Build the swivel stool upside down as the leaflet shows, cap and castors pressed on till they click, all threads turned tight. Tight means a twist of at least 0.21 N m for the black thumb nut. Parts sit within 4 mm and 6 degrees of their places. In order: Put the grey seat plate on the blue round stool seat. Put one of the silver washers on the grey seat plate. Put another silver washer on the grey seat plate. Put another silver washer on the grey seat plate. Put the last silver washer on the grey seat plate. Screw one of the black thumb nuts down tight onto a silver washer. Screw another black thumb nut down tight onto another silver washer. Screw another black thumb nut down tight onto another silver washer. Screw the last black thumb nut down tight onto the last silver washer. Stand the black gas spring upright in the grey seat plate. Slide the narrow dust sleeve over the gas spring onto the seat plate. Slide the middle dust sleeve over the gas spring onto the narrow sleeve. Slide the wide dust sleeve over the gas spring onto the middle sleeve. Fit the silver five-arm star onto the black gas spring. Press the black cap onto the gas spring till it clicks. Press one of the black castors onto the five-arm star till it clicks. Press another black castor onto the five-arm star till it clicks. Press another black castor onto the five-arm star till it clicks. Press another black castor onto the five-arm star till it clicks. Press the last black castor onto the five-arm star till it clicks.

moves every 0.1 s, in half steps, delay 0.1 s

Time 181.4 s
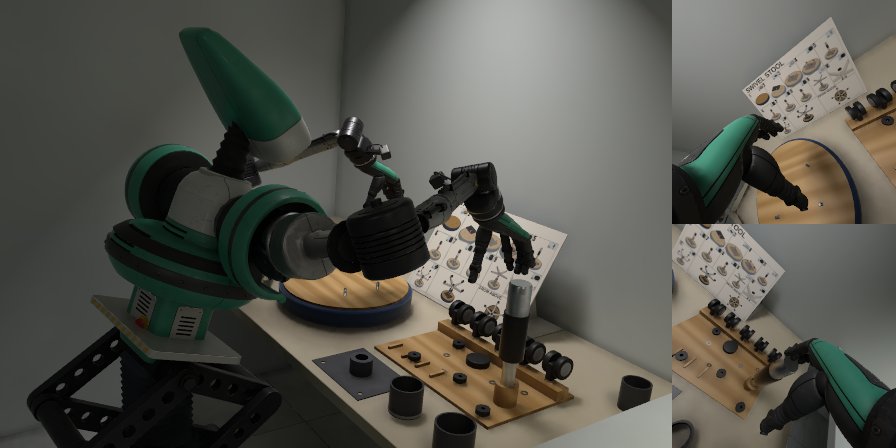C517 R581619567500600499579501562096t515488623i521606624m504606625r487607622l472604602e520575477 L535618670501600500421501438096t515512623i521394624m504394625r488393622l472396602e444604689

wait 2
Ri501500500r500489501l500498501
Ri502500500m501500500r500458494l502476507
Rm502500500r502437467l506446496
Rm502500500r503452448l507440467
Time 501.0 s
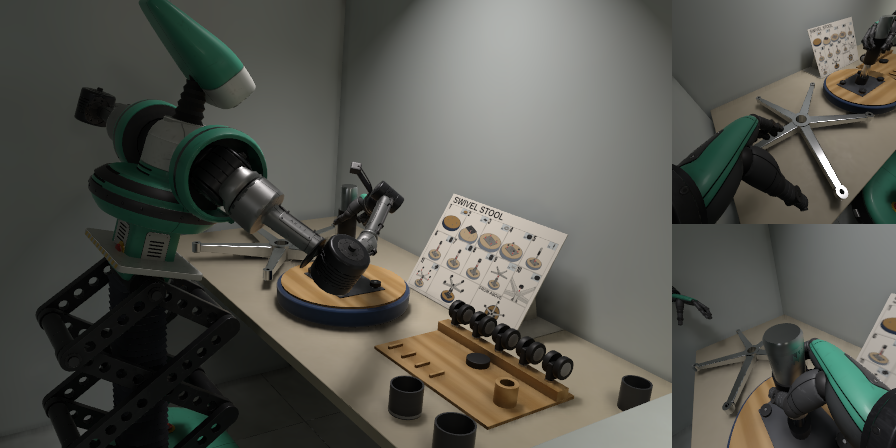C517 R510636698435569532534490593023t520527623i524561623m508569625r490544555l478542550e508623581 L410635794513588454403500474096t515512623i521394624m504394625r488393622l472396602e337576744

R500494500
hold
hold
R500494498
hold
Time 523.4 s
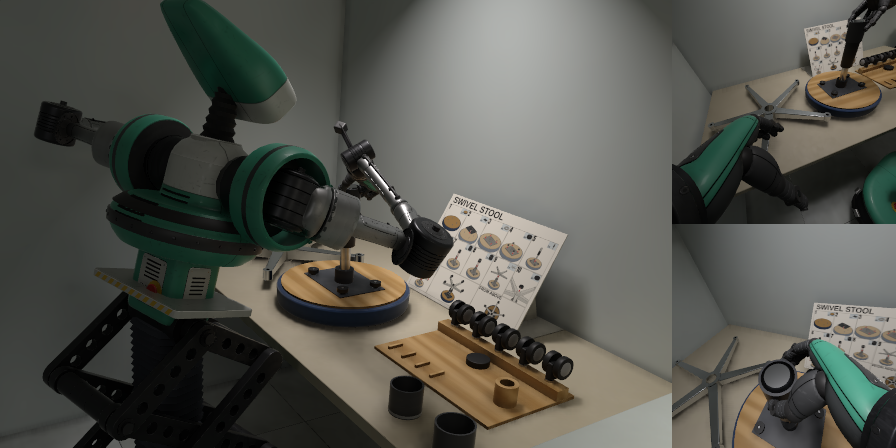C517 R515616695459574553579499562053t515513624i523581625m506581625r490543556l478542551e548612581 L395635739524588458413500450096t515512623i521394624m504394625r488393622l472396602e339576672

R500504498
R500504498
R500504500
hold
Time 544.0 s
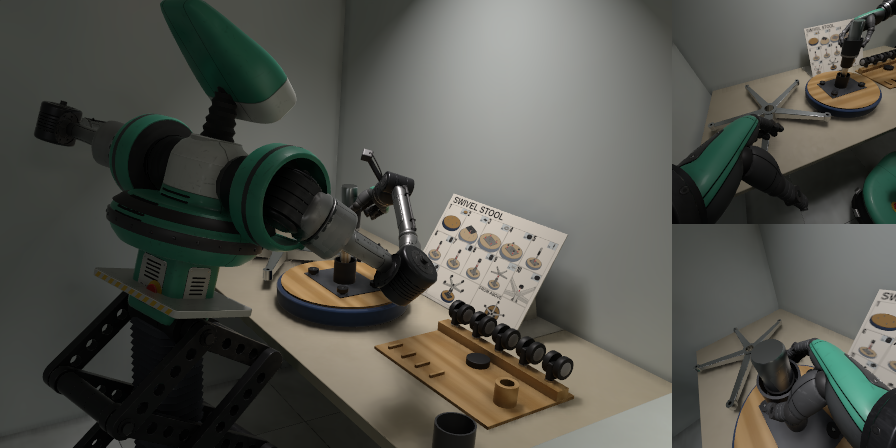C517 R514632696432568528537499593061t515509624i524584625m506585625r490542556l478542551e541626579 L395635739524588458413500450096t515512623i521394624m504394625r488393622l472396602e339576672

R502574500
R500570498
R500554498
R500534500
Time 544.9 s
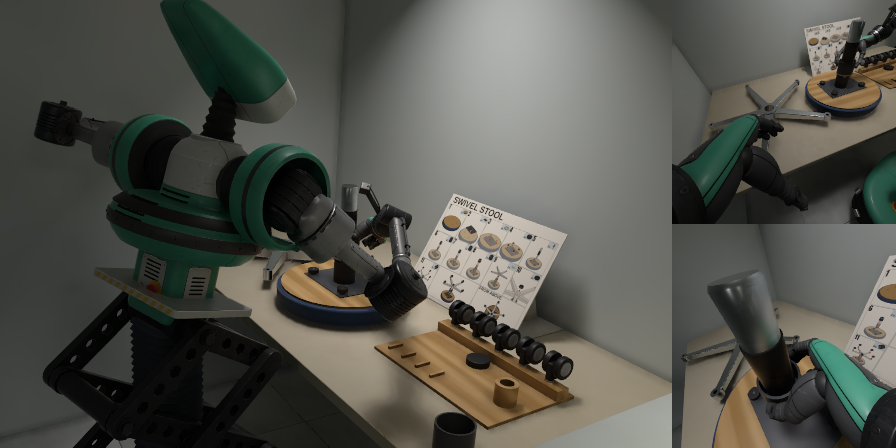C517 R514650696432568528537499593061t515509624i524584625m506585625r490542556l478542551e536633576 L395635739524588458413500450096t515512623i521394624m504394625r488393622l472396602e339576672

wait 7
R500500500
R498502500
R498504500
R498504500
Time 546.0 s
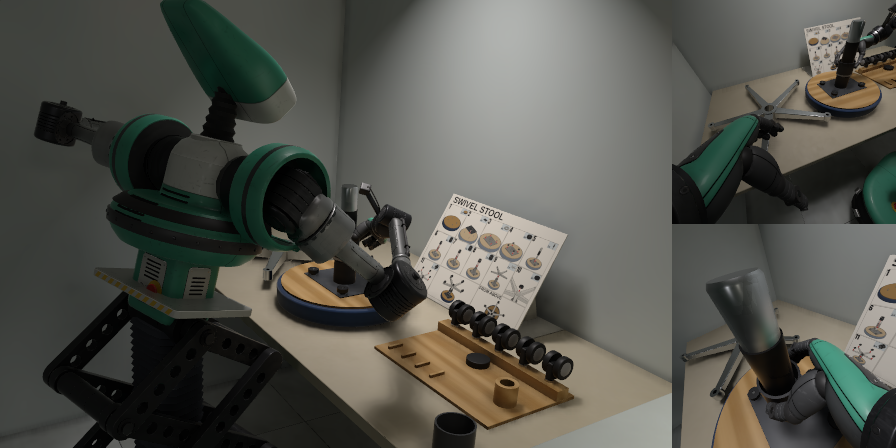C517 R514651696432568528537499593061t515509624i524584626m506585626r490543556l478542551e536633576 L395635739524588458413500450096t515512623i521394624m504394625r488393622l472396602e339576672

R500508500
R500510500
R500512498
R500510498
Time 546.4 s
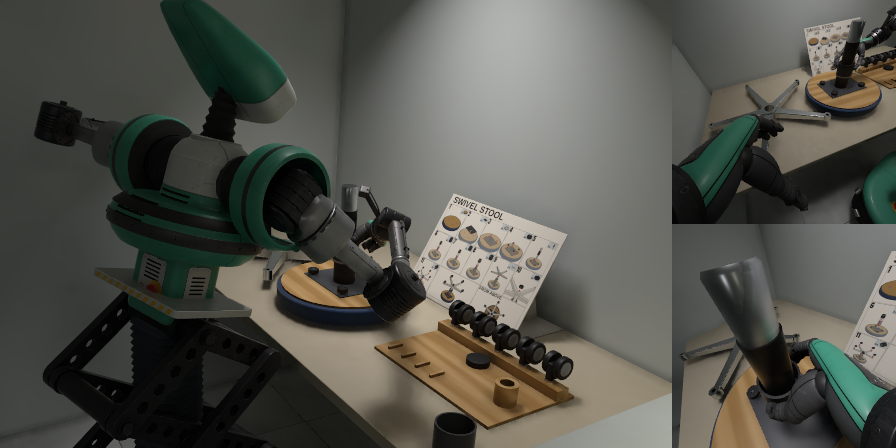C517 R514653696432568528537499593061t516509624i524584626m506585626r490543556l478542551e536634576 L395635739524588458413500450096t515512623i521394624m504394625r488393622l472396602e339576672

R500510500
R500508500
hold
hold
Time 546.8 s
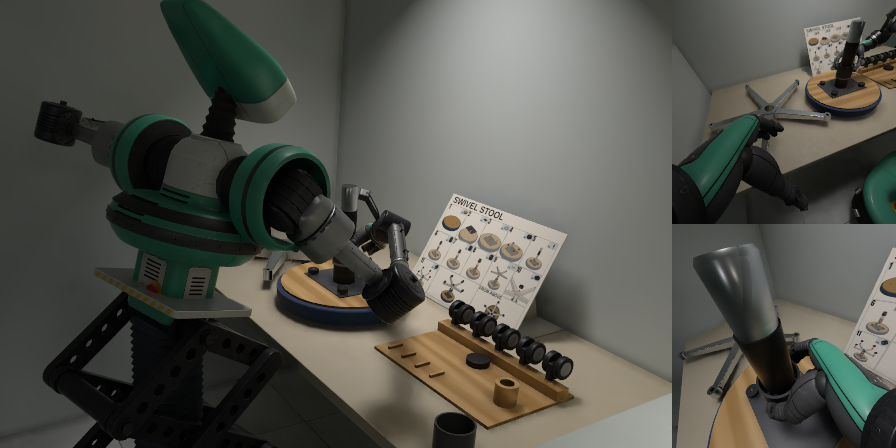C517 R514654696432568528537499593061t516509624i525584626m506585626r490543556l478542551e535635575 L395634739524588458413500450096t515512623i521394624m504394625r488393622l472396602e339576672

hold
Rt500512500i499494500m500494499
R500504500t499500500i500500501m500499500
Rt500499500i500501500m500501500
R502502498t500499500i500502500m500502500
R516496493t500499500i500502500m500502500
R529488486t500498500i500503500m500503500
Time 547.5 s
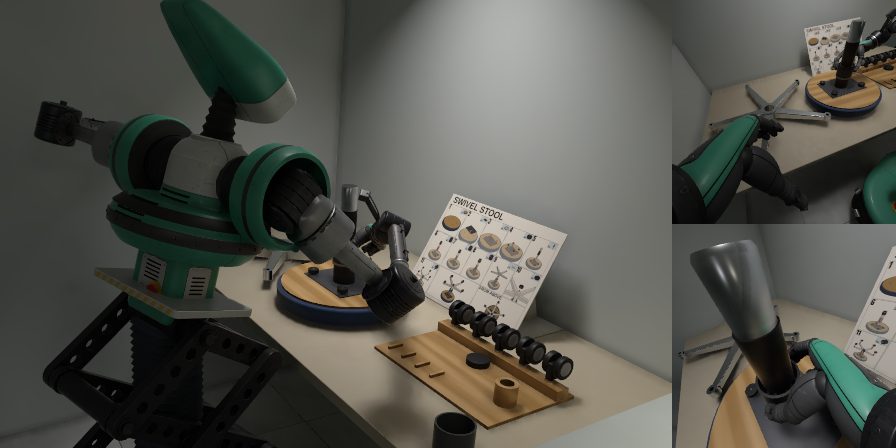C517 R514655696432568528537499593066t516506624i525587626m506587626r490543556l478542551e535635575 L395635739524588458413500450096t515512623i521394624m504394625r488393622l472396602e339576672

R543480480t500493500i500508500m500508500r500499504l500499503e519482481
R551474471t499489500i499511500m500511500r500499503
R550468459500502500500r500498506l501498506
R541466442500504500500t499496500i499503499r500499504
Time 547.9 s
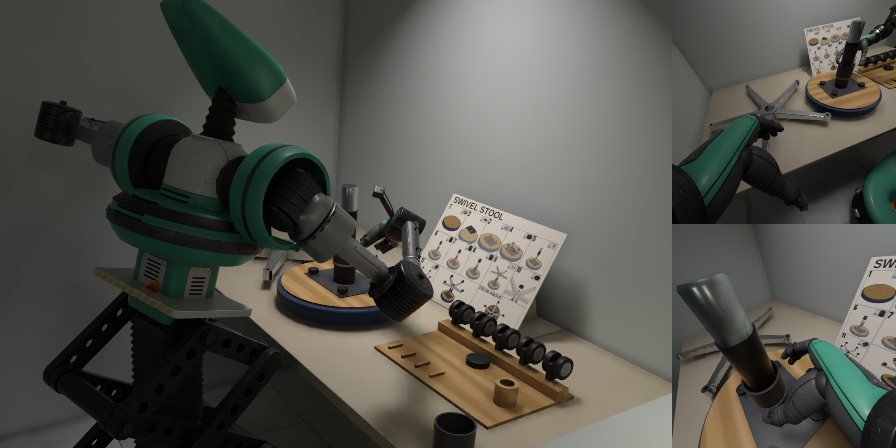C517 R524650691432568528538499593085t515497624i524597626m506597626r490542559l478541553e539632572 L395634739524588458413500450096t515512623i521394624m504394625r488393622l472396602e339576672

R536456418502508500500r500500504l500500503
R531446398502508502500r500500502l500500502
R528442388502508502500r500500502
R526444385500508502500r500500502
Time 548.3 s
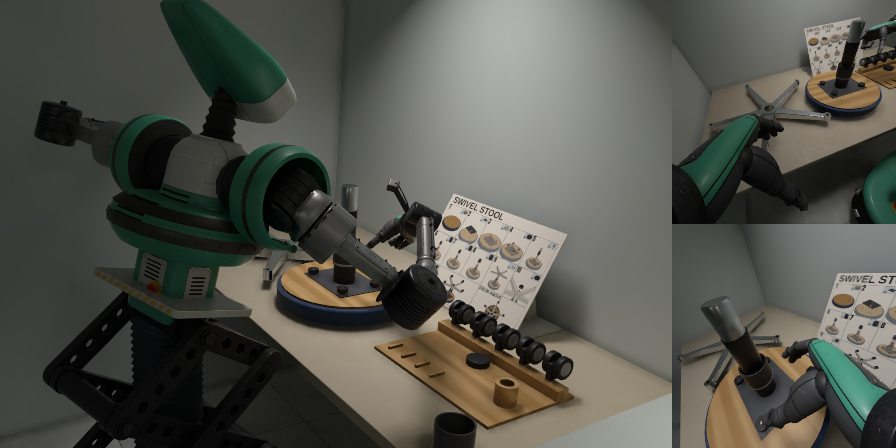C517 R532641673434567533543498590089t515495624i524598625m506599626r490541564l478539558e543628555 L395635739524588458413500450096t515512623i521394624m504394625r488393622l472396602e339576672

R526450383500510504500r500500502l501500501
R524456387502508504500
R514470417502506502500r500499501e491424408
R508484452500504502500e495440448
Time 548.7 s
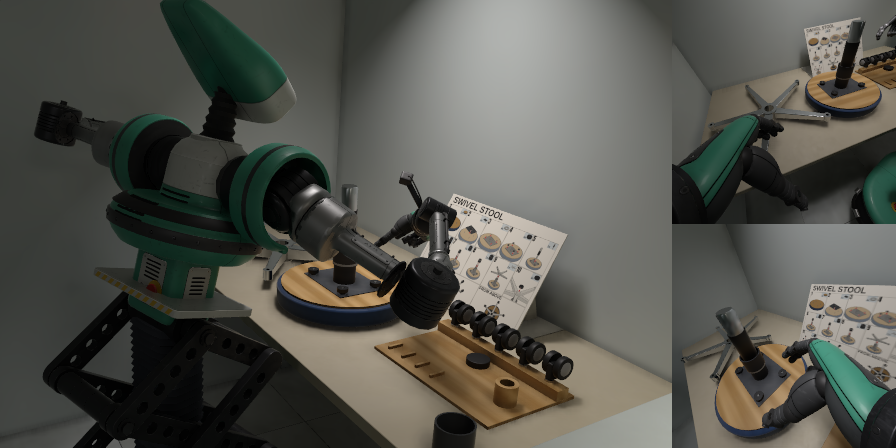C517 R538631650436566539550498587089t515495624i524598625m506599626r490541566l479539559e543615529 L395634739524588458413500450096t515512623i521394624m504394625r488393622l472396602e339576672

R504492470
R507494472500502502500
R505494472500504502500
R504492470500504502500e496418470
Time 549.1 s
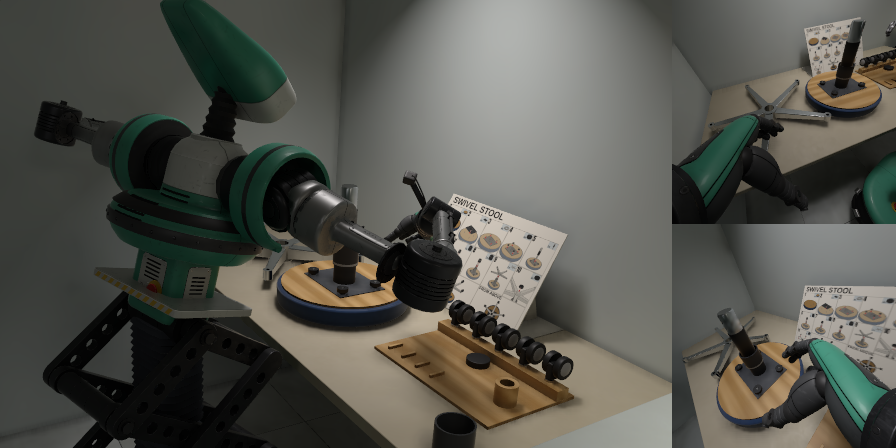C517 R539629643436565541552498585089t515495624i524598625m506599626r490540566l479539559e542604520 L395635740524588458413500450096t515512623i521394624m504394625r488393622l472396602e339576672

R501492472e501384478
R495492476502500502500e500356496
R507494472500506500500e488366501
R514496459498510500500e473410487
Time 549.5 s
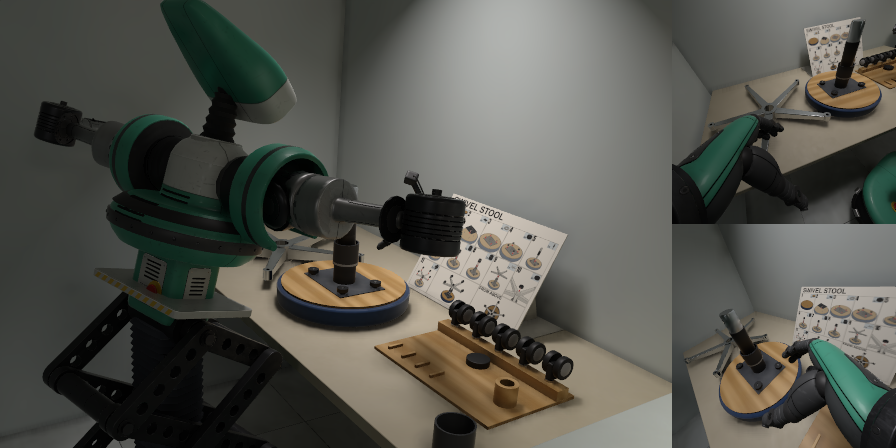C517 R539628637436564542554498584089t515495624i524598625m506599626r490540566l479539559e541581516 L395635739524588458413500450096t515512623i521394624m504394625r488393622l472396602e339576672

R515492449502510502500e462452470
R511492447502508502500e460472466
R509492447500508502500
R507492444500508502500
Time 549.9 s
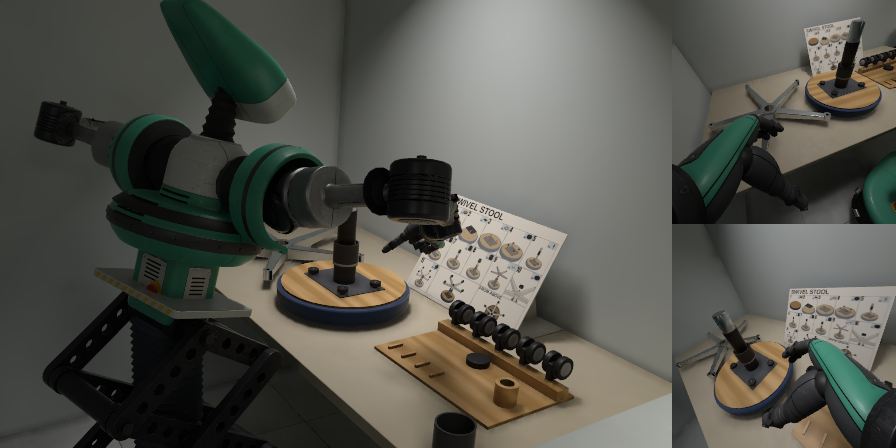C517 R542626627439564547560498580089t515495624i524598625m506599626r490540566l479539559e534567511 L395634739524588458413500450096t515512623i521394624m504394625r488393622l472396602e339576672

R509494431502510504500
R510494421502512504500
R511494411502512504500
R513496393502516504500
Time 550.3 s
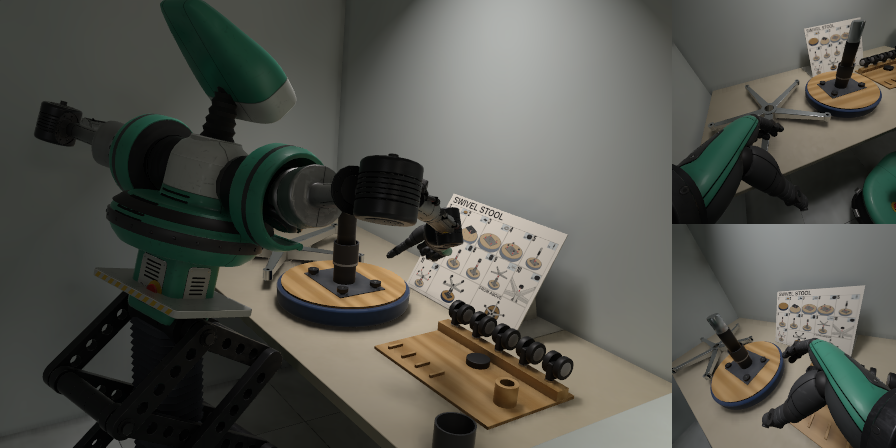C517 R544625613442562553566498575089t515495624i524598625m506599626r490540566l479539559e522565501 L395634739524588458413500450096t515512623i521394624m504394625r488393622l472396602e339576672

R514498377502518504500e379528442
R513502367504520504500e371546450
R515508367504520504500e376562464
R515520367502520506500e387570478
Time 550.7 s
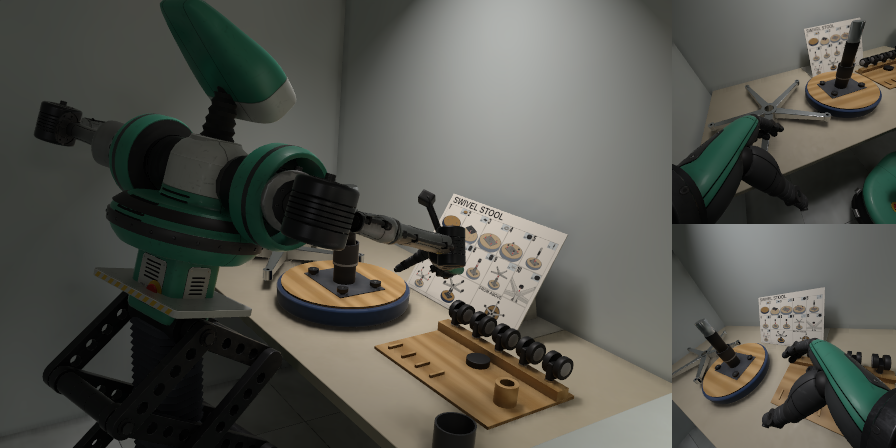C517 R548625588449559563576497565089t515495624i524598625m506599626r490540566l479539559e497570490 L395634739524588458413500450096t515512623i521394624m504394625r488393622l472396602e339576672

R515532371500520506500e407558491
R518542375500518504500e440522499
R518552377500514504500e478488503
R518562381498510502500e496492500
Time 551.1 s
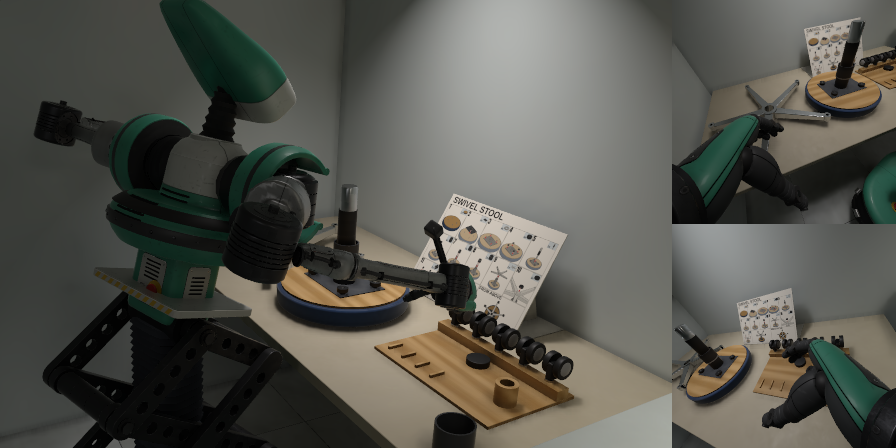C517 R552631562457556571585498553089t515495624i524598625m506599626r490540566l479539559e478582487 L395634739524588458413500450096t515512623i521394624m504394625r488393622l472396602e339576672

R518570389498506502500e510516497
R519580395500506502500e520536497
R519588401500506502500
R517590407498506500500
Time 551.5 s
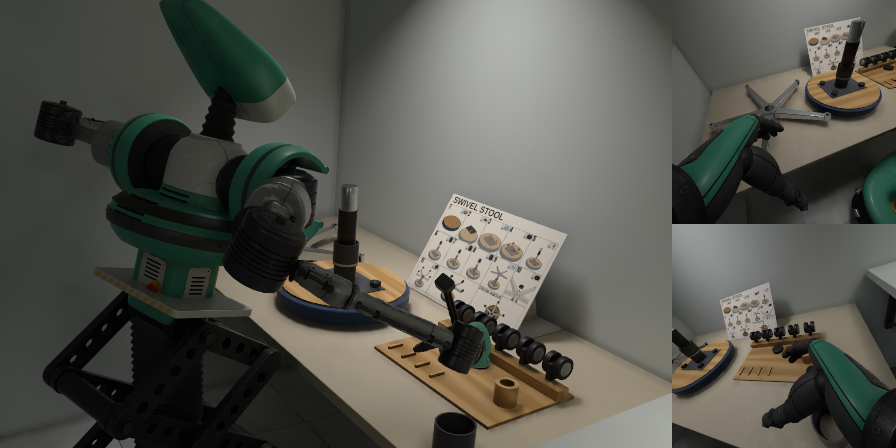C517 R555647539460554574588499548089t515495624i524598625m506599626r490540566l479539559e479584487 L395635739524588458413500450096t515512623i521394624m504394625r488393622l472396602e339576672

R517590411498506500500
R514584419500506500500e526570509
R513572433500504502500e525574513
R508554452e515560513
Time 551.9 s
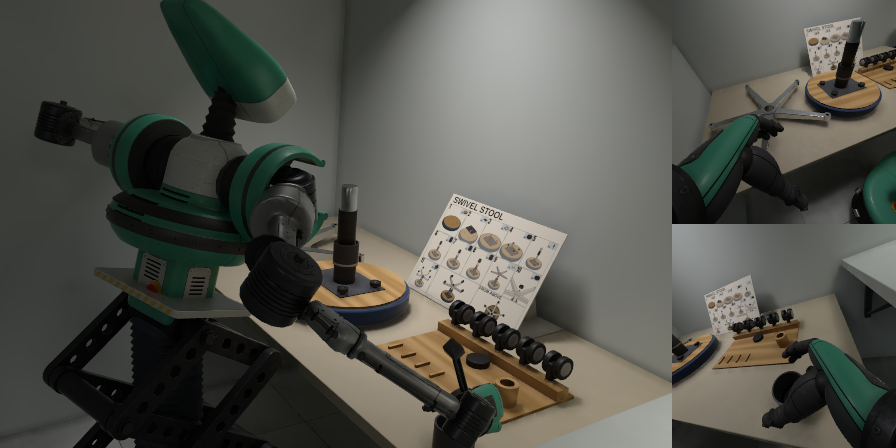C517 R559665521463554576590499544089t515495624i524598625m506599626r490540566l479539559e485597487 L395634739524588458413500450096t515512623i521394624m504394625r488393622l472396602e339576672

R504532470498502500500e512536509 Le498506498
R501516486
hold
R500502500
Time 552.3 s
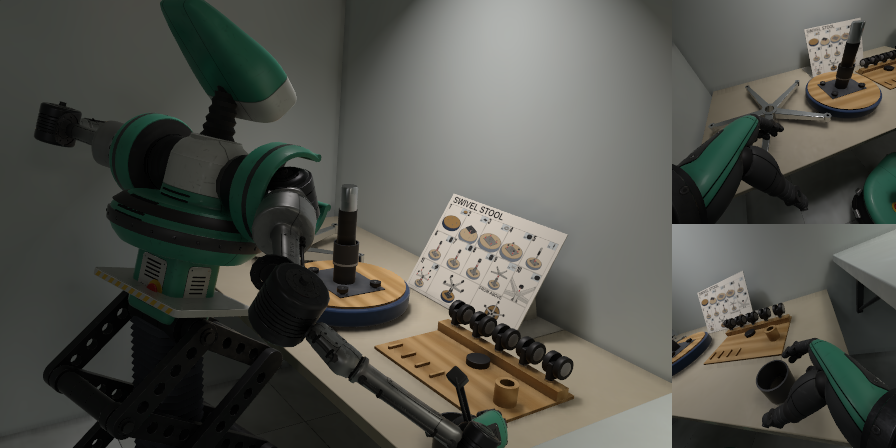C517 R560671516464554576590500543089t515495624i524598625m506599626r490540566l479539559e487606490 L395634740524588459413500450096t515512623i521394624m504394625r488393622l472396602e339577671

hold
hold
hold
hold
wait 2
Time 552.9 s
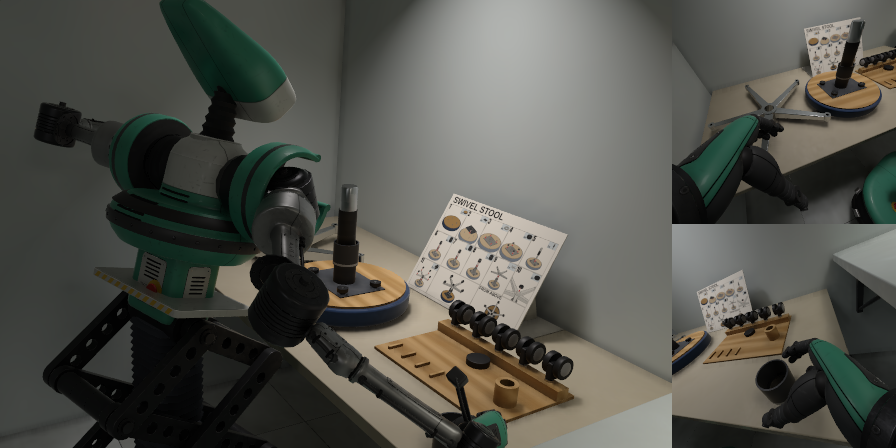C517 R560671516464554576590500543089t515495624i524598625m506599626r490540566l479539559e487606490 L395634739524588458413500450096t515512623i521394624m504394625r488393622l472396602e339577671

hold
R503504512
R505508528
R508516548
R509524560500498502500
R509532552
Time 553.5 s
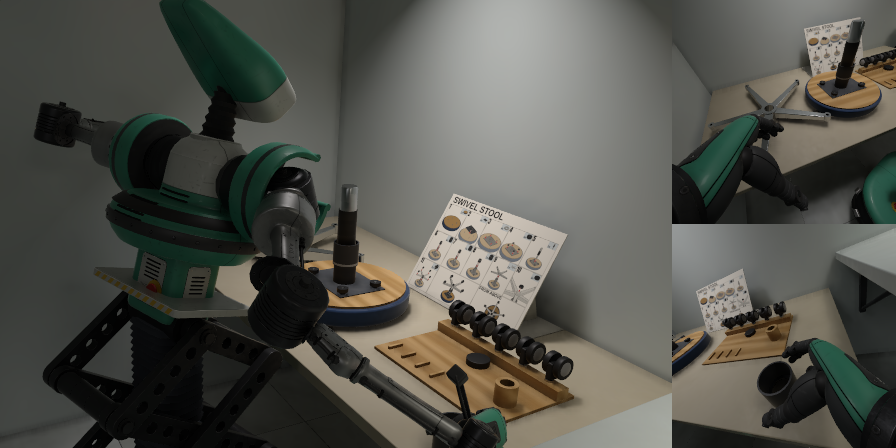C517 R561673522464554576590500543089t515495624i524598625m506599626r490540566l479539559e487607490 L395634739524588458413500450096t515512623i521394624m504394625r488393622l472396602e339577671

R506538534500500500500
R503538516
R500532504
R500518500
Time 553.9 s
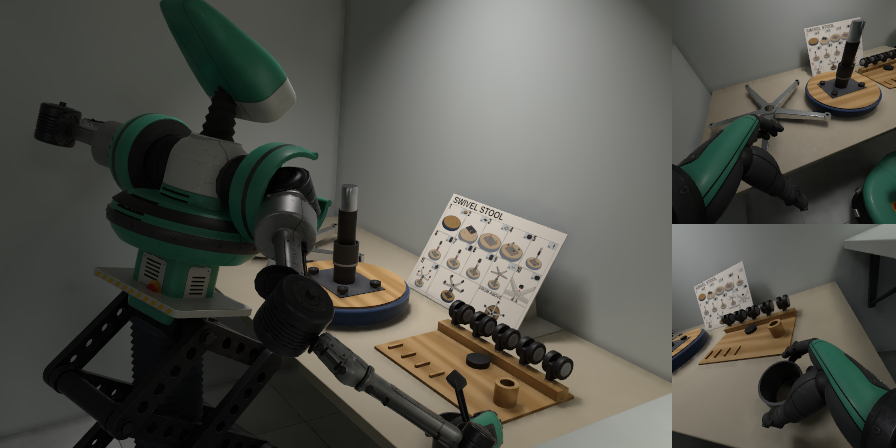C517 R562680529463554576590500544089t515495624i524598625m506599626r490540566l479539559e490612492 L395635739524588458413500450096t515512623i521394624m504394625r488393622l472396602e339577671

hold
hold
hold
Rt500505500i500493500m500495500
Rt500511500i500488500m500490500
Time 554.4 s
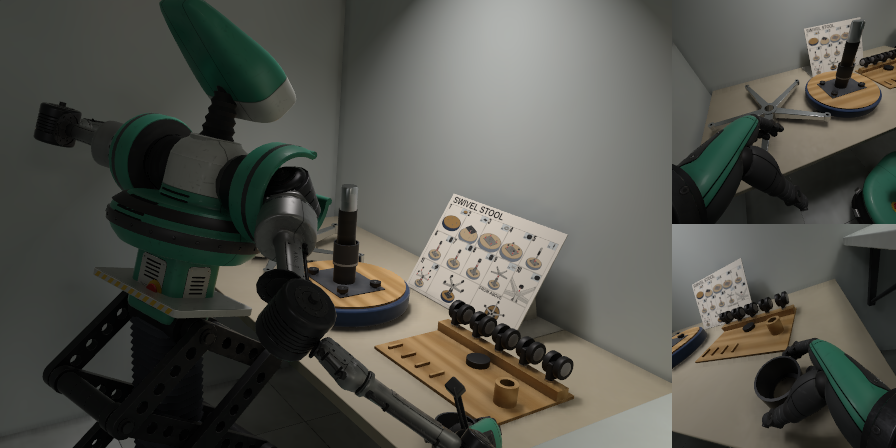C517 R562683530463554576590500544088t515495624i524598625m506598626r490540566l479539559e490613492 L395634739524588458413500450096t515512623i521394624m504394625r488393622l472396602e339577671

Rt500511500i500487500m500489500
Rt500511500i500494500m500488500
Rt500504500i500498500m500500499
Rt501513500i500494500m500498499r500500498l500500498
Rt501522500i499490500m500493499r500500497
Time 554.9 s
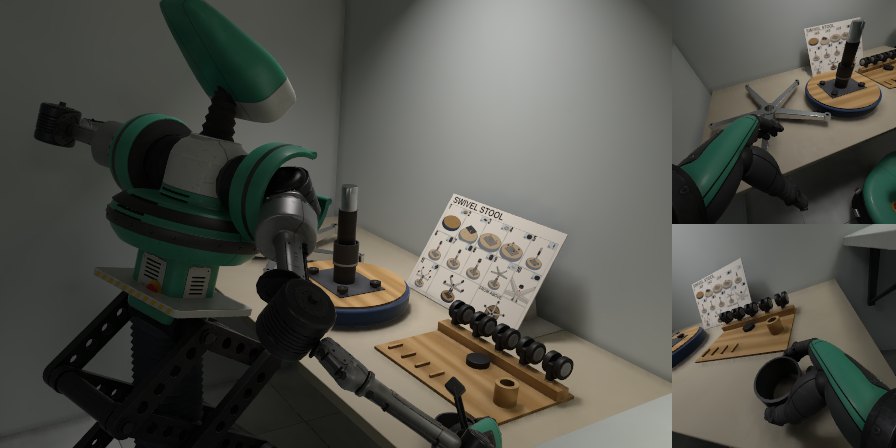C517 R562683529463554576590500544072t515502624i524588625m506590625r490540566l479539559e490613492 L395634739524588458413500450096t515512623i521394624m504394625r488393622l472396602e339577671

Rt501523499i499489500m500491499r500500497l501500497
Rt502524499i499486500m500488499r500500497
Rr500500497l501501498
Rr500500497l500500498
Rr500500497l500500498
hold
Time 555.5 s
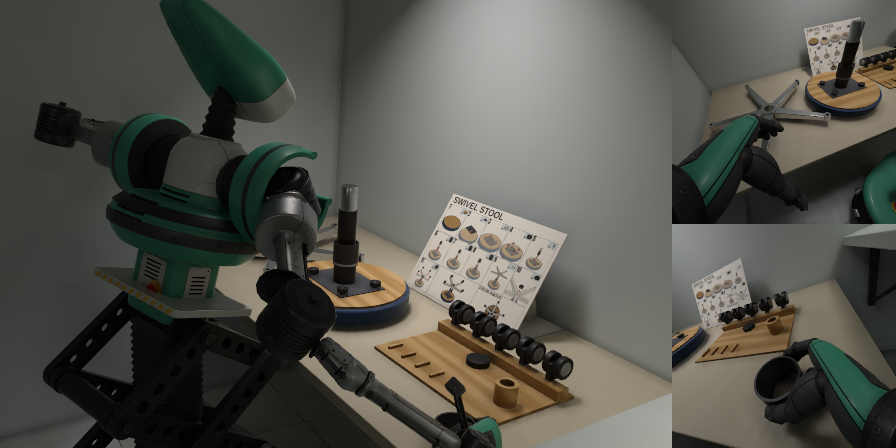C517 R562683529463554576590500544070t515504625i524588625m507589625r490540561l479540555e490613492 L395634739524588458413500450096t515512623i521394624m504394625r488393622l472396602e339577671

R500490500r500501497l500501498
R500472502
R499456520500498500500
R501446550500494500500r500501499l500501499
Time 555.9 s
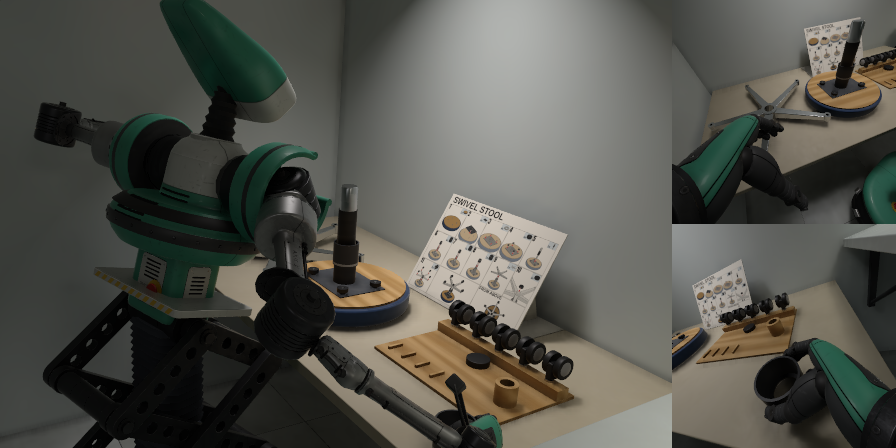C517 R562680530463554576590500544070t515504625i524588625m507589625r490540558l478541552e489612492 L395634739524588458413500450096t515512623i521394624m504394625r488393622l472396602e339577671

R502440582500492500500
R503434604500490500500
R502430616502488500500m499490499r500501499
R502430620502488500500
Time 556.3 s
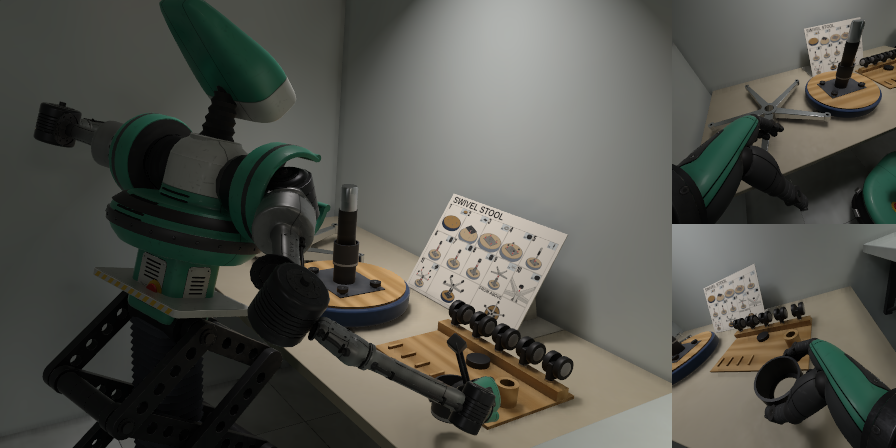C517 R562668545459555573588500548070t515504625i524588625m507589625r490541557l478541551e488605489 L395634739524588458413500450096t515512623i521394624m504394625r488393622l472396602e339577671

R500430618500488502500
R496430618500488500500
R492430619502488500500
R488430617502490500500
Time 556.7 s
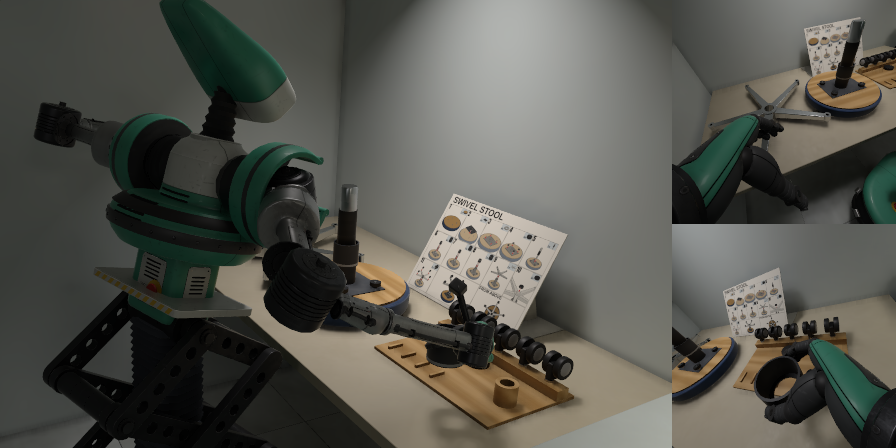C517 R562655567453554570583501555070t515504625i524588625m506589625r490542556l478541551e494599489 L395634739524588458413500450096t515512623i521394624m504394625r488393622l472396602e339577671

R484430615502490500500
R478430615500492500500
R476430615500492500500
R472430616500492500500
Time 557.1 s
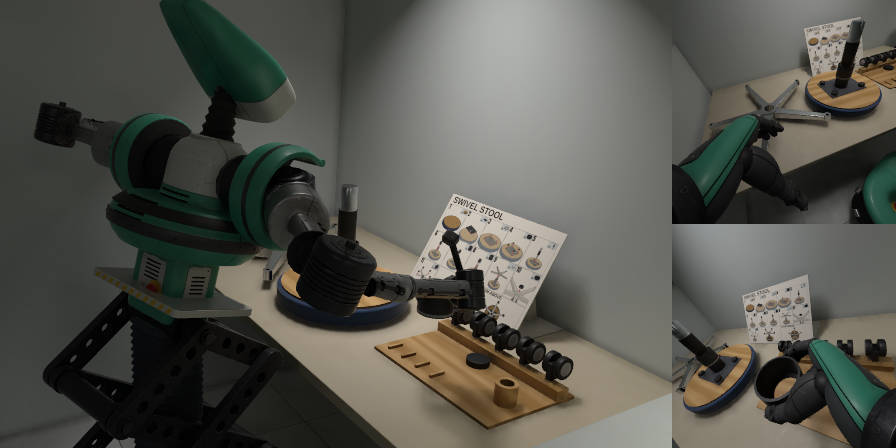C517 R558639594448554566578500562070t515504625i524588625m506589625r490542556l478541551e506593491 L395634739524588458413500450096t515512623i521394624m504394625r488393622l472396602e339577671

R470430614502492500500e572478532
R468430612502492500500e574480540 Le502494502
R468430612500494500500e579482550
R466430614500494500500
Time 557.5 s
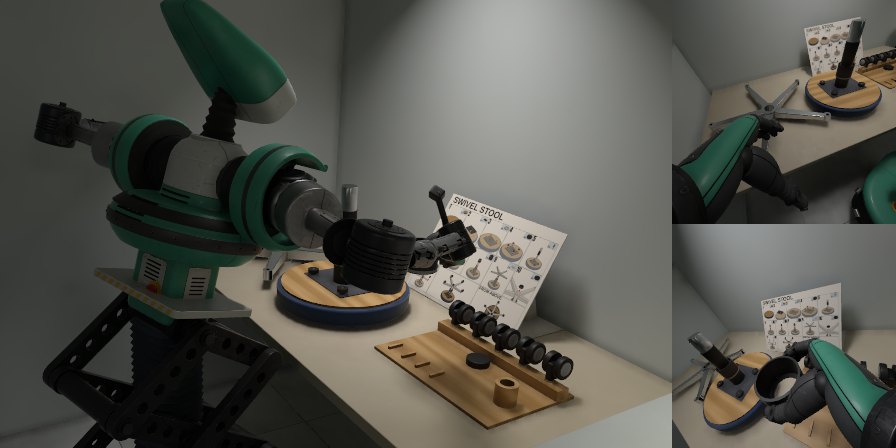C517 R552625618444554562574500567070t515504625i524588625m506589625r490542556l478541551e521587498 L395635739524588458413500450096t515512623i521394624m504394625r488393622l472396602e339577672

R464432612502492502500
R466430612502492502500
R466432612500494500500
R464436614500494500500
